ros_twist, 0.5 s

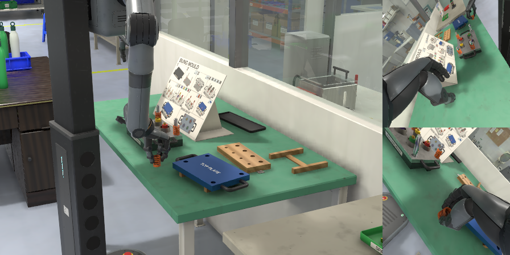R 76 -275 59, 0 0 -100, 98 19 0, 20, tips 17 28 123, 25 64 125, 6 65 125, -13 41 58. L 358 423 254, -1 1 -100, -25 97 2, 43, tips 17 -17 124, 26 -76 125, 6 -76 125, -13 -40 66. Base. Camera -883 -1887 828, 54 78 -33, 82 -57 -1

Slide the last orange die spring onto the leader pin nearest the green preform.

right_twist: {linear: {x: 0.147, y: 0.072, z: 0.071}, angular: {x: 0.00, y: 0.00, z: 0.66}}
right_gripper: {position: 0.005}
right_thumb: {thumb_x: 0.000, thumb_y: 0.000, thumb_z: 0.000}
right_index: {index_x: 0.000, index_y: 0.000, index_z: 0.000}
right_middle: {middle_x: 0.000, middle_y: 0.000, middle_z: 0.000}
right_ring: {ring_x: 0.000, ring_y: 0.000, ring_z: 0.000}
left_twist: {linear: {x: 0.000, y: 0.000, z: 0.000}, angular: {x: 0.00, y: 0.00, z: 0.00}}
left_gripper: {position: 0.043}
left_thumb: {thumb_x: 0.000, thumb_y: 0.000, thumb_z: 0.000}
left_index: {index_x: 0.000, index_y: 0.000, index_z: 0.000}
left_middle: {middle_x: 0.000, middle_y: 0.000, middle_z: 0.000}
left_ring: {ring_x: 0.000, ring_y: 0.000, ring_z: 0.000}
cmd_vel: {linear: {x: 0.000, y: 0.000}, angular: {z: 0.000}}
